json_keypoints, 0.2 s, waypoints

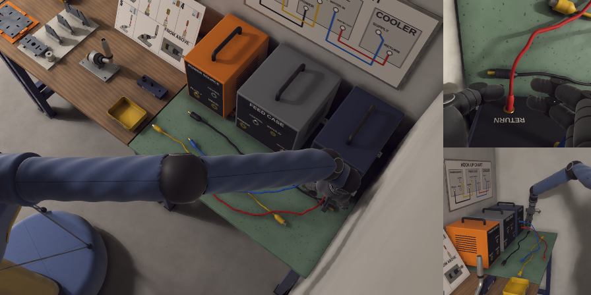R 420 -1160 901, 17 8 -98, 29 95 13, 35, tips 0 -30 159, 15 29 160, -15 26 160. Base. Camera -156 -974 2281, 43 13 -90, 28 -96 -1
{"arm": {"points": [400.3, -1170.4, 1018.6, 412.5, -1186.3, 897.2, 428.4, -1134.2, 904.4], "thumb": [0.0, -30.1, 158.7], "index": [15.2, 28.6, 159.7], "middle": [-15.2, 26.2, 160.1]}, "base": [0.0, 0.0, 0.000]}

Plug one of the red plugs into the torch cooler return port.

{"arm": {"points": [382.9, -1138.2, 1053.0, 396.4, -1153.2, 931.4, 406.7, -1098.6, 938.7], "thumb": [0.0, -29.9, 159.2], "middle": [-15.2, 28.6, 159.5]}, "base": [0.1, 0.0, -0.001]}
